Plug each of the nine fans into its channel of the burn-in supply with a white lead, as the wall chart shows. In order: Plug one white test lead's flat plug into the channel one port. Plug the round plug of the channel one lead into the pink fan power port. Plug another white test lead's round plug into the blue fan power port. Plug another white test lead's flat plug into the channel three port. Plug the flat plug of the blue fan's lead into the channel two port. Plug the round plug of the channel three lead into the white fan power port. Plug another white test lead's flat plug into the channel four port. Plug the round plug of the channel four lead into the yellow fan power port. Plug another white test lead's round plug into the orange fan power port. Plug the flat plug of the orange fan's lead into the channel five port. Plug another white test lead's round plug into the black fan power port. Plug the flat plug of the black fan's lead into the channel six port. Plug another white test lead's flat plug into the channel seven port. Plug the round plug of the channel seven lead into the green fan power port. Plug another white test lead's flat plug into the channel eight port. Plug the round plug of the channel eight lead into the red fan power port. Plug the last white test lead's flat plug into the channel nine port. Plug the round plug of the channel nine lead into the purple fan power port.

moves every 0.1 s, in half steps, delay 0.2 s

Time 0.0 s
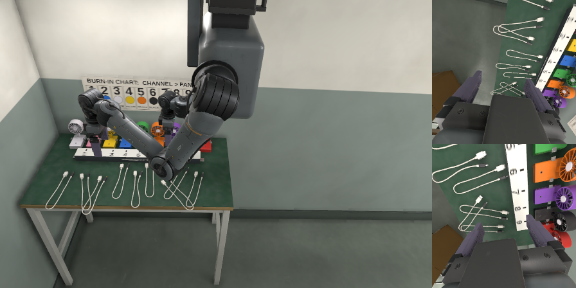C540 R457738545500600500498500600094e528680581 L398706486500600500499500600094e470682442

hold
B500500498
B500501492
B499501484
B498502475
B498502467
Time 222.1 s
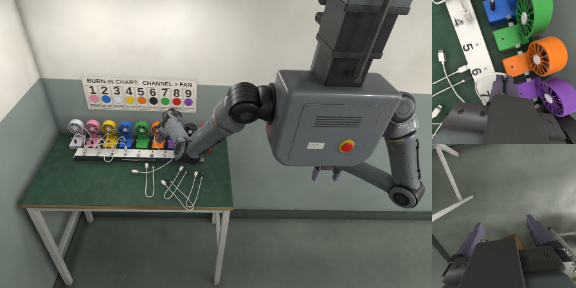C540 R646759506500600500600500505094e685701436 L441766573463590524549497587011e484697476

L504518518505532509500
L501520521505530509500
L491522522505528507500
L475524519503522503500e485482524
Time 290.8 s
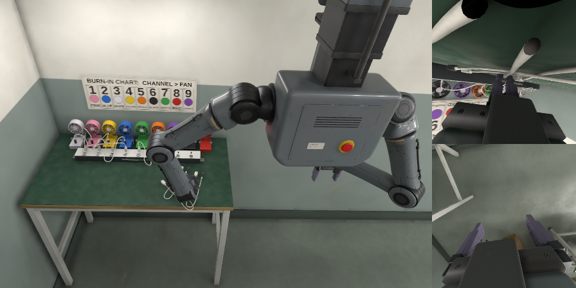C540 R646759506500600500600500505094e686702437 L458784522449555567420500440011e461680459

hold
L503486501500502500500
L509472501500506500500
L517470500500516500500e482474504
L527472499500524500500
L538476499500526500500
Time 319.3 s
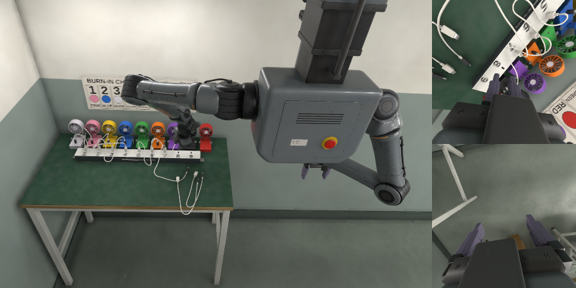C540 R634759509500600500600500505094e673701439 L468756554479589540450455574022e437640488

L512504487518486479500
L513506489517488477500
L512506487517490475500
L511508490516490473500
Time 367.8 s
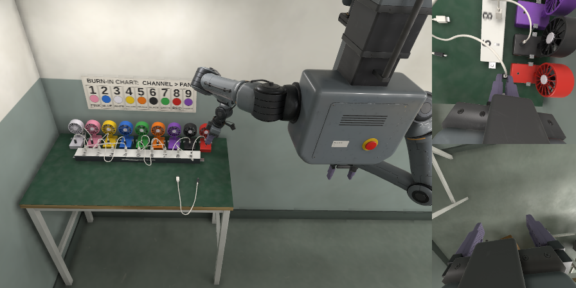C540 R666759510500600500600500505094e705701440 L505764573465593505510498599011e498647525

L499522534504520522500
L497532533504520518500
L496540525501516510500
L496542518501512504500
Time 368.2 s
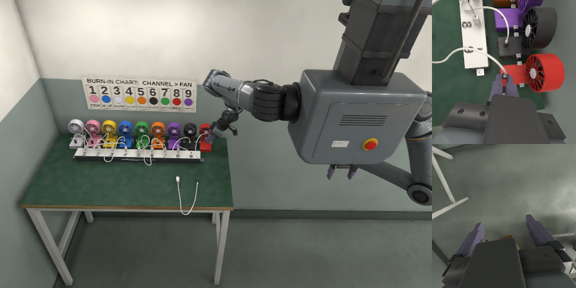C540 R666759510500600500600500505094e705701440 L506768581451586514526500596011e510652531

L497526510
hold
L501500502
hold
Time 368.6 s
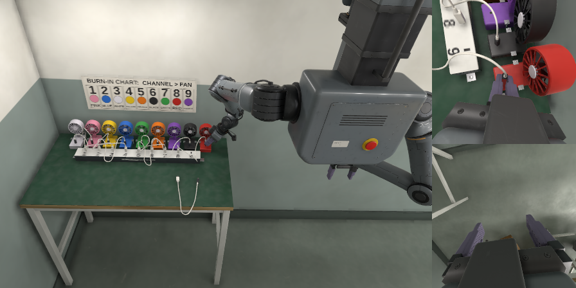C540 R666759510500600500600500505094e705701440 L505775584449584518533500594011e516658532

hold
L501502497
L501504497
L502506499499498503500
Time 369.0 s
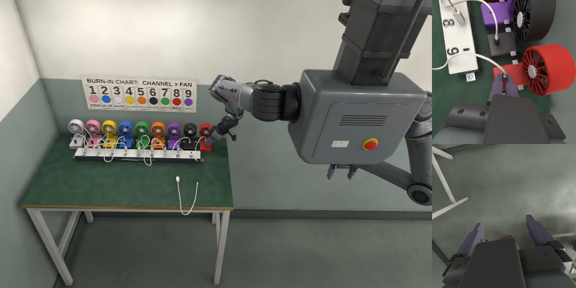C540 R666759510500600500600500505094e705701440 L505775584449584518533500594011e516658532

L503506501
hold
hold
hold
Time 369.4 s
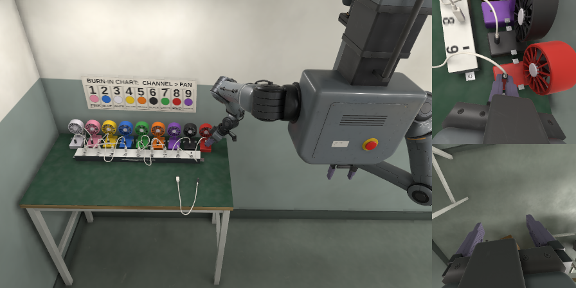C540 R666759510500600500600500505094e705701440 L505776584448584517532501595011e518660532

L500504500
L500508500
L499510498
L499510498
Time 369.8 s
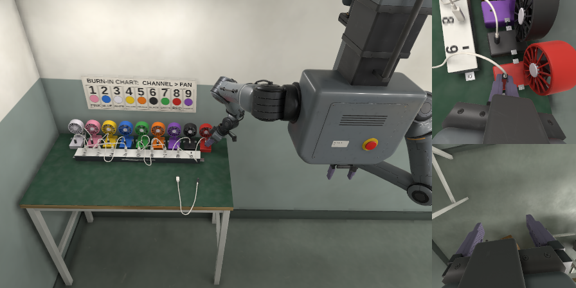C540 R666759510500600500600500505094e705701440 L505777584448584517532501595011e518660532

L499512498500500500500
L499514498
L499514498
L499514498
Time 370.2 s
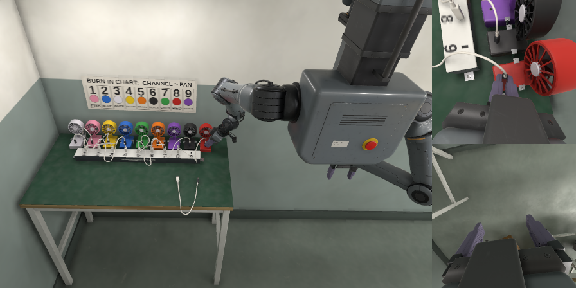C540 R666759510500600500600500505094e705701440 L505778584447583517532501595011e520661532

L499516498
L499516498
L499518498
hold
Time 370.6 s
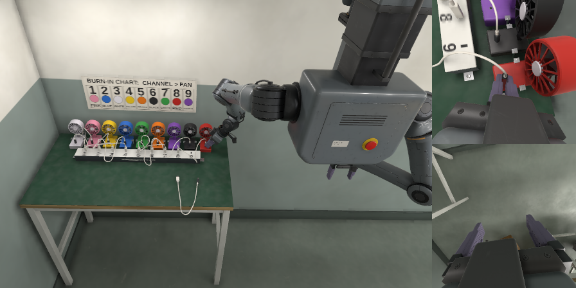C540 R666759510500600500600500505094e705701440 L505779584447583517532501595011e521662531

hold
L497512499
L497508499
L497502499
L498498501
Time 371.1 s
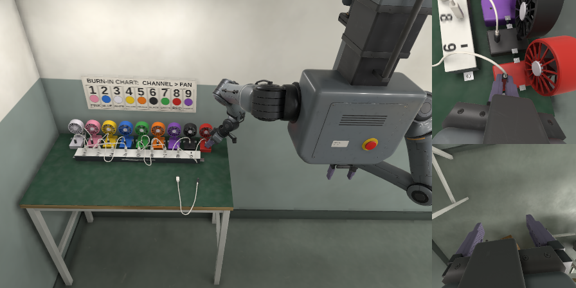C540 R666760510500600500600500505094e705702440 L505779584447583517532501595011e521662531

hold
hold
L498498501500500500515
L498498501500500500509
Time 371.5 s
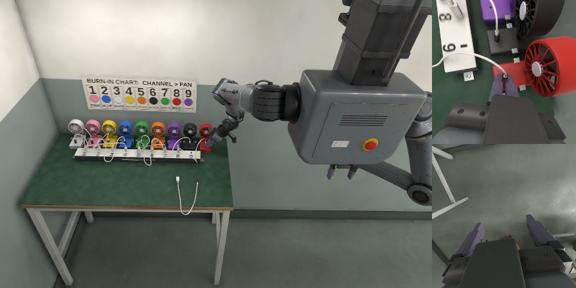C540 R666759510500600500600500505094e705702440 L505779584448584517533501595011e520662531

hold
hold
hold
hold
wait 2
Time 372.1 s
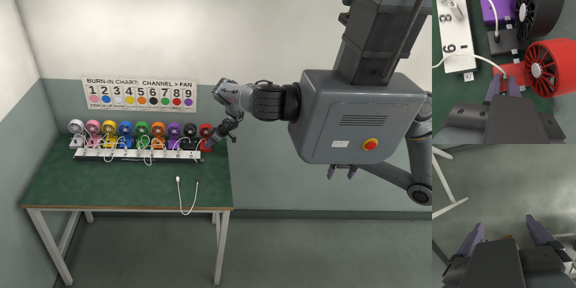C540 R666759510500600500600500505094e705701440 L505779584448584517532501595020e519661531

hold
L506490498
L511480496
L515468495
L517458494
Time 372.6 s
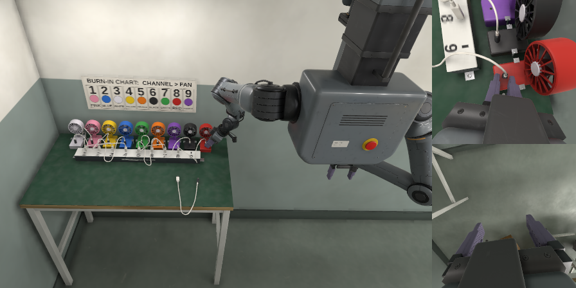C540 R666759510500600500600500505094e705701440 L506777584448584517533501595020e519661532

L515454495
L513456495
L511454496
L509454497
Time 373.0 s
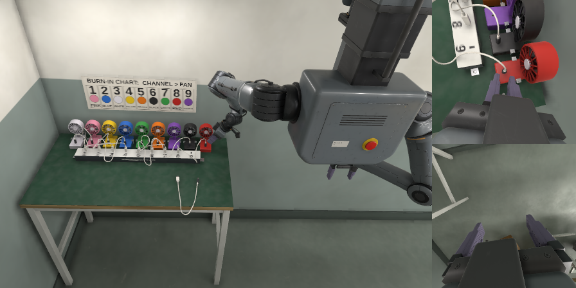C540 R666759510500600500600500505094e705701440 L509769583448584517533501595020e515654533

L508454497
L506454498
L504462499
L502474499
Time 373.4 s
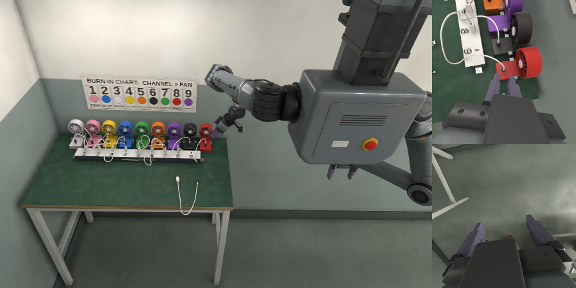C540 R666759510500600500600500505094e705701440 L511757582448584518533500595020e512647533

L500486500
hold
hold
hold
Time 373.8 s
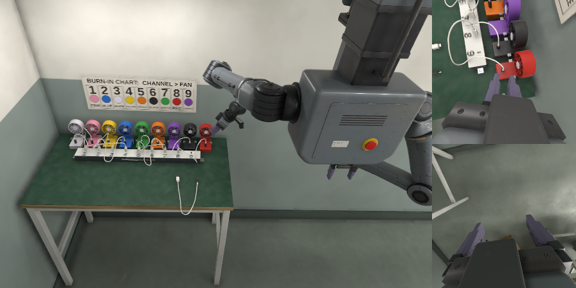C540 R666759510500600500600500505094e705701440 L512752582448584517533501595020e510643533

L493498492504494499508
L483494481509488497500
L473492471515482495500e459486479
L465492466516478492500e450484473
Re500500500 L463492462518476491500
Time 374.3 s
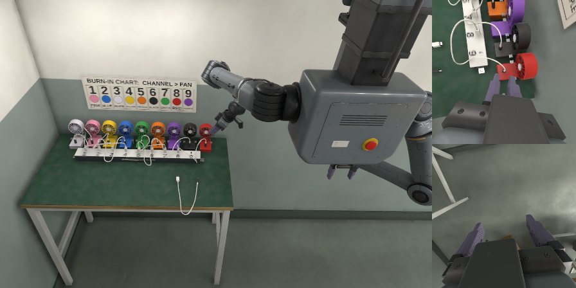C540 R666759510500600500600500505094e705701440 L510752580448584518528497596025e507642532

L465494461518476491500
L467494465518476491500
L467496465520476491500
L469494466520476491500
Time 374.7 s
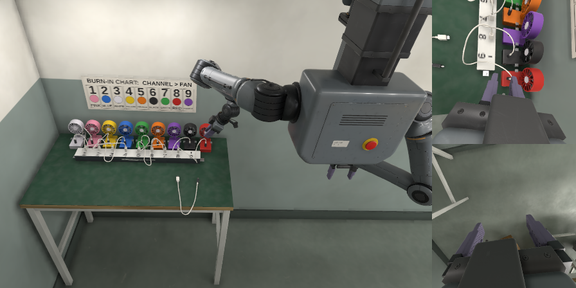C540 R666759510500600500600500505094e705701440 L502750572450584520510482598028e495639525

L470496468518476491500
L473496471518476491500
L475498471518476491500
L480502473519484487500
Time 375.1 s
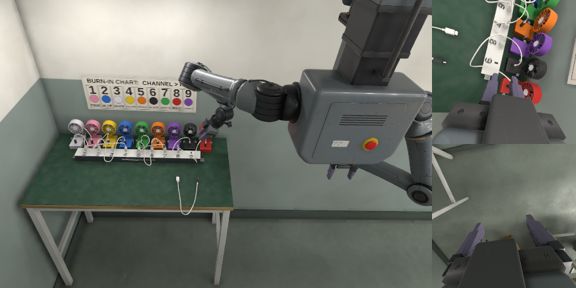C540 R666759510500600500600500505094e705701440 L496749565452584523492469595028e485638515

L483504476521492482500e447500421
L484502478522496479500e443502404
L486502479522498477500e450498401
L490502484524500477500
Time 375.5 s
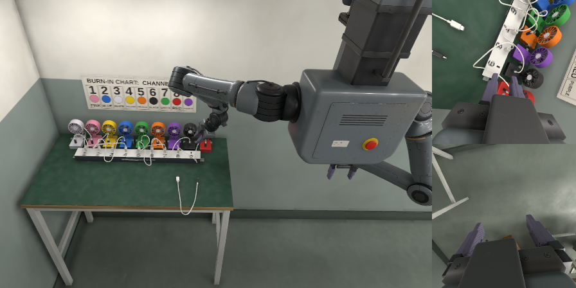C540 R666759510500600500600500505094e705701440 L491749559457585531474456586028e476638502

L491502486524500477500
L490504484524500477500
L491504486524500477500
L492504484524500477500
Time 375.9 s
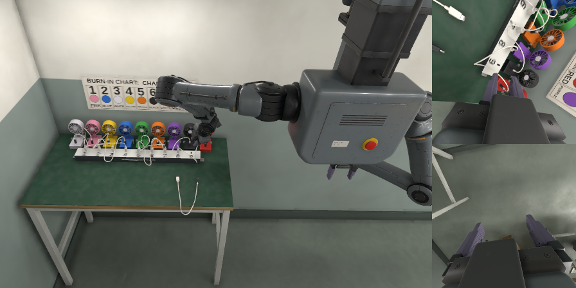C540 R666759510500600500600500505094e705701440 L488749555471585544464447577028e467637482

L491504486526500476500
L491506486524500477500
L491506486524500479500
L492506484524500479500
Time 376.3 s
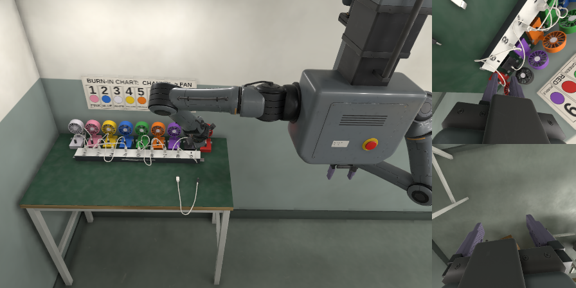C540 R666759510500600500600500505094e705701440 L486750551485579559453441566028e464637469

L490504484524500477500e500512483
Re499500498 L492506484524500477500e500518489
L492506484524500479500
L491506482524500479500
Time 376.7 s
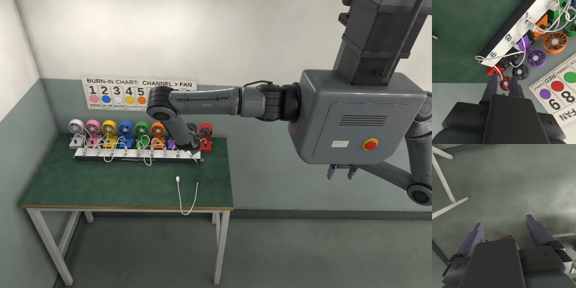C540 R666759510500600500600500505094e706702440 L484751548497569572442440555028e464638464

L490506484522498477500
L491508480517496477500
L488510477513492476500
L487514475506488475500
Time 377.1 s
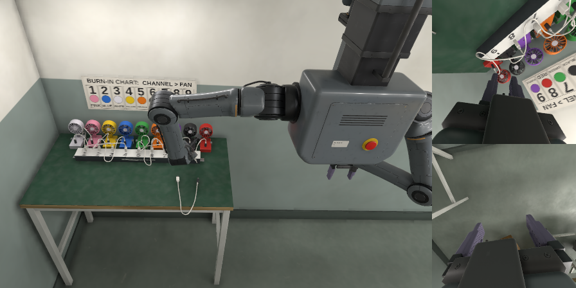C540 R666759510500600500600500505094e705701440 L482752544507555583432442544028e465643466

L489518474500484475500
L489524474497482473500
L486530473495482474500
L486534471495482474500
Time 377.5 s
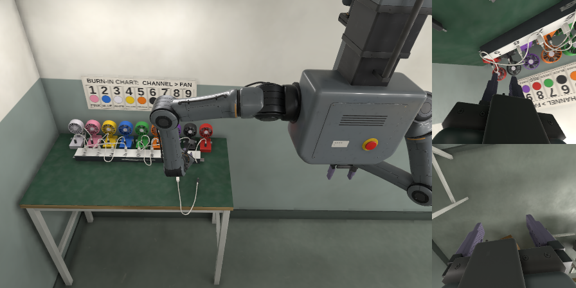C540 R666759510500600500600500505094e705701440 L479755539509549587418454534028e466648467

L486534471495482474500
L487538470495484474500
L486540471495484474500
L484550472493482475500
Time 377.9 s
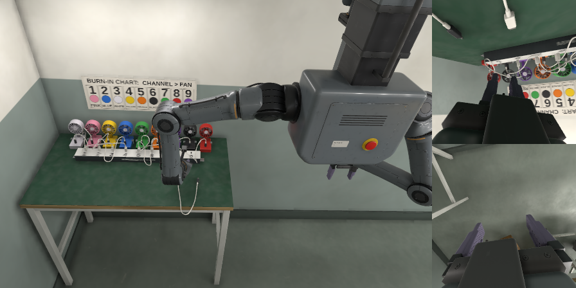C540 R666759510500600500600500505094e705701440 L476762532508550586406474524028e467654468

L482556472492480477500
L485550476494482483500
L489540481496488489500
L492522490496494495500
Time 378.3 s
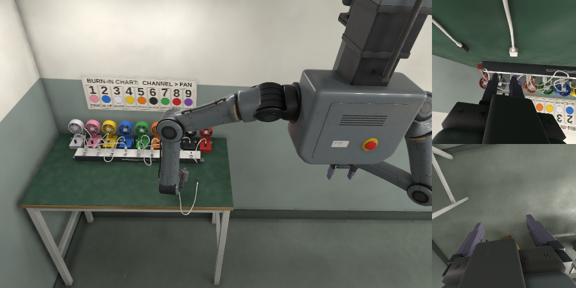C540 R666759510500600500600500505094e705701440 L472773526506553585401494511028e471663468

L497506497
hold
L500500500500500500500
hold
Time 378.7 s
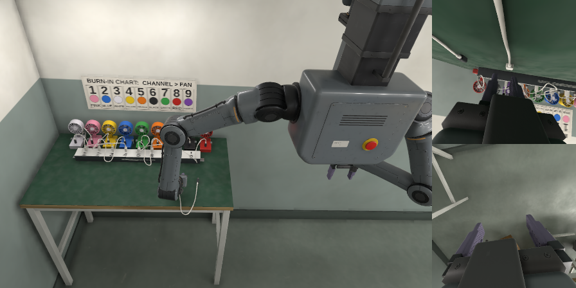C540 R666759510500600500600500505094e705701440 L471778523504554584400499505028e473667468

L500500500500498500500
L495506504500486500500
L490512508499474498500
L492514507499476498500
L492516503500484500500
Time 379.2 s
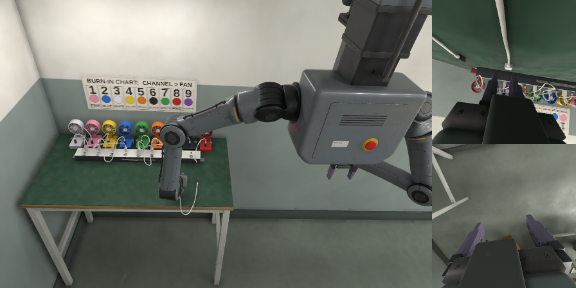C540 R666759510500600500600500505094e705701440 L470778524502554584400499503028e473668468

L496518499
L500520500
hold
L500504500
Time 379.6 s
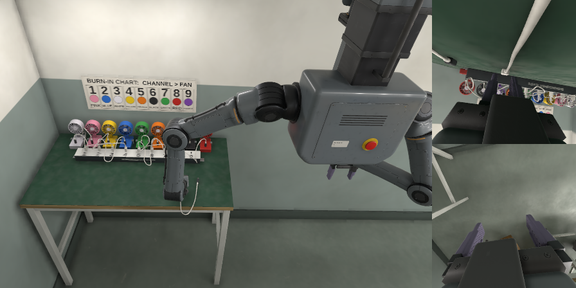C540 R666759510500600500600500505094e705701440 L469782525490554583401500488028e475671468

hold
hold
L500500500500500500472
hold
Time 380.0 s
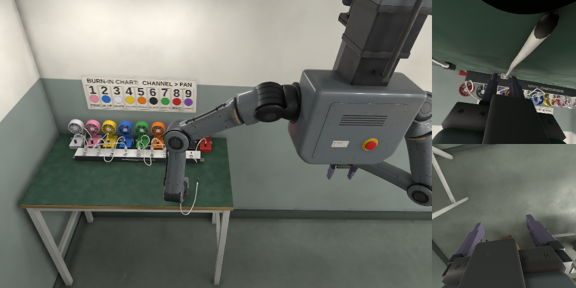C540 R666759510500600500600500505094e705701440 L469784525490554583401500488028e476673468

hold
hold
hold
hold
hold
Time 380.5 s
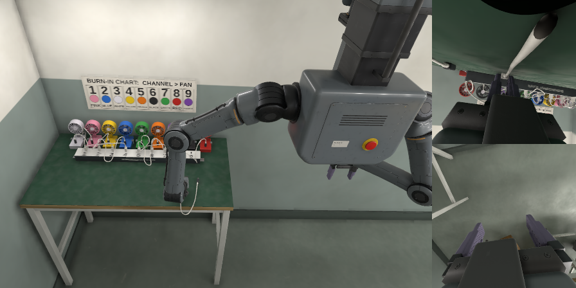C540 R666759510500600500600500505094e705701440 L469784525490554583401500488015e476673468

hold
L500478500496500499500
L499458503489504500500
L497452503484510502500
L501456504477516502500
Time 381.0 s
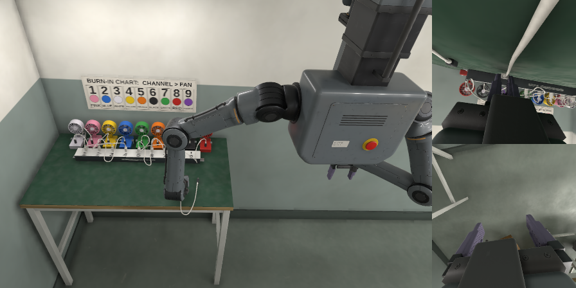C540 R666759510500600500600500505094e705701440 L469781525490556582401500488015e475670468

L506460506475520500500
L505466509475522500500
L506472511473522503500
L508474512473522503500
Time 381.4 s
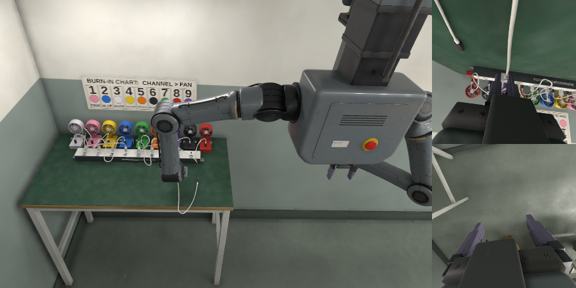C540 R666759510500600500600500505094e705701440 L469772526499569572400497501015e466651466

L509476514473522501500
L507480514473522501500
L506480517473522503500
L508480516473522503500
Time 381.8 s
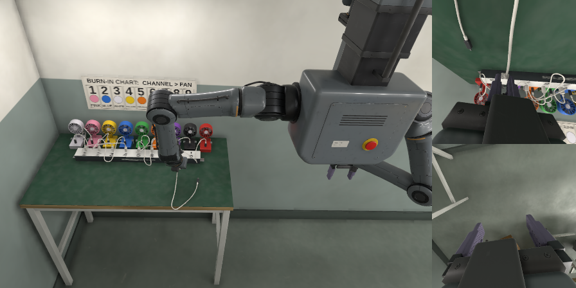C540 R666759510500600500600500505094e705701440 L471767528507581558401497516015e464639461

L508480516475522507500
L507480519475522509500
L509478525478524510500
L510476528481524513500
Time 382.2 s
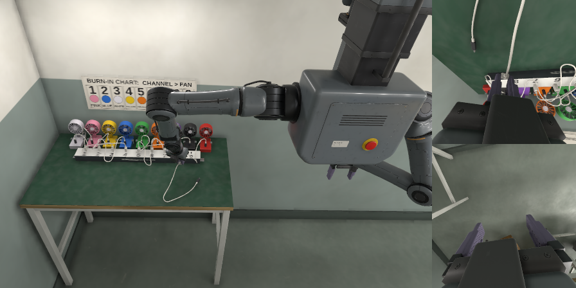C540 R666759510500600500600500505094e705701440 L473762532513592537406499535015e463636461

L514478529481524513500
L518478532481524513500
L516478535479526514500
L516482533479526514500
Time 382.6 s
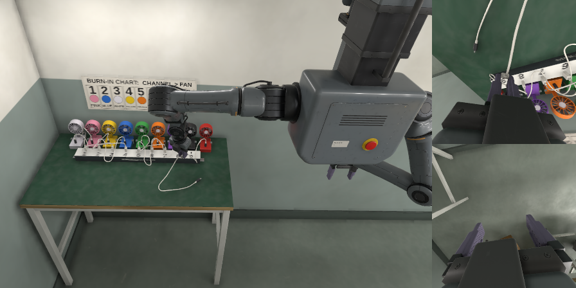C540 R666759510500600500600500505094e705701440 L475757537510597523413497550015e464637467

L516484533481524513500
L514488529481524513500
L514492529481524513500e523506572
L512494528482524515500
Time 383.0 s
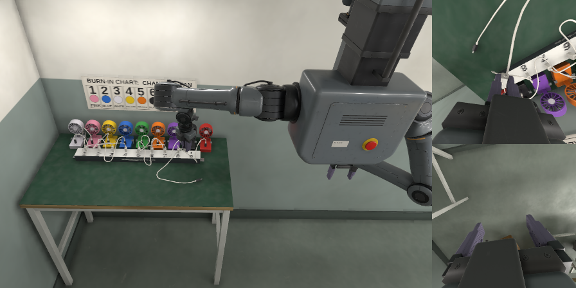C540 R666759510500600500600500505094e705701440 L479752545502600505427498568015e466640480

L507496527487526517500
L506500523490526519500
L506502523492526520500
L507502525492526520500
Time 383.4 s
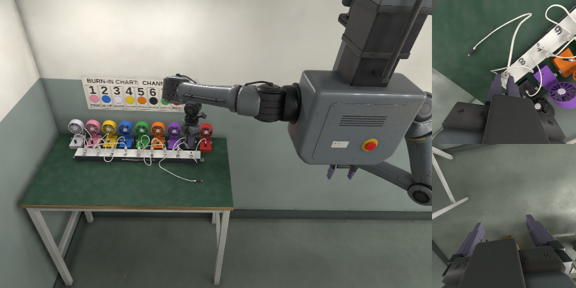C540 R666759510500600500600500505094e706702440 L481751551490599494442499581015e472641494

L506504523492526520500
L506506523494526519500
L504508522494526519500
L504508522492528520500
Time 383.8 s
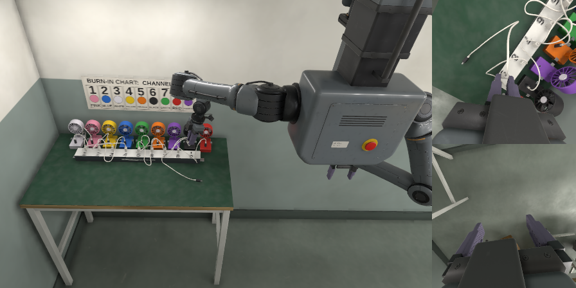C540 R666759510500600500600500505094e706702440 L483752556474596492460497592015e478643505

L504510522492528520500
L504512522494526519500
L501516521492526520500
L501522521494524519500
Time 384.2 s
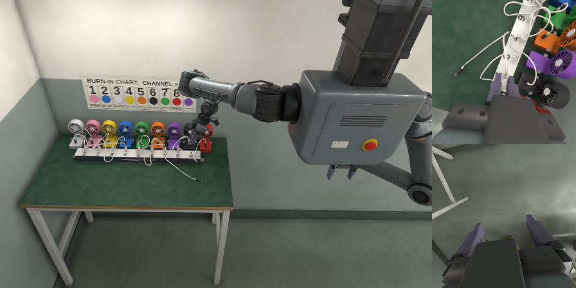C540 R666759510500600500600500505094e706702440 L483754561459591494481498598015e485645513

L502546518496518512500
L503568514498512505500
L503566508
L503550503
